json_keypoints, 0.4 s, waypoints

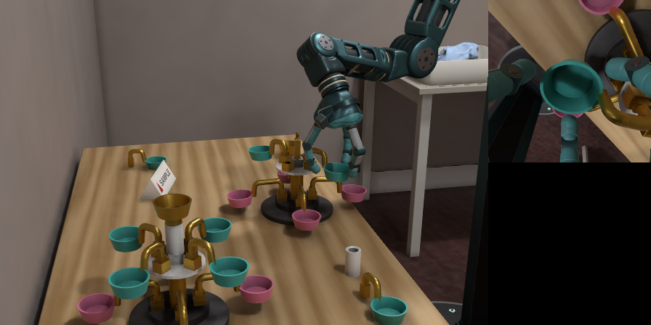R 430 199 134, -2 2 -100, 38 -92 -3, 71, tips 0 -43 152, 39 23 152, -37 22 153. Base. Camera 814 1415 598, -14 -93 -34, -99 16 -2
{"arm": {"points": [433.3, 196.7, 254.0, 412.9, 241.5, 135.4, 448.0, 157.1, 132.8], "thumb": [0.0, -43.4, 152.1], "index": [39.4, 22.7, 152.3], "middle": [-37.4, 21.6, 152.5]}, "base": [0.0, 0.0, 0.000]}

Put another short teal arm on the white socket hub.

{"arm": {"points": [432.4, 196.9, 271.8, 412.0, 241.8, 153.2, 447.1, 157.1, 150.6], "thumb": [0.0, -44.0, 152.1], "index": [39.1, 22.3, 152.3], "middle": [-38.0, 22.4, 152.5]}, "base": [0.1, 0.0, 0.000]}
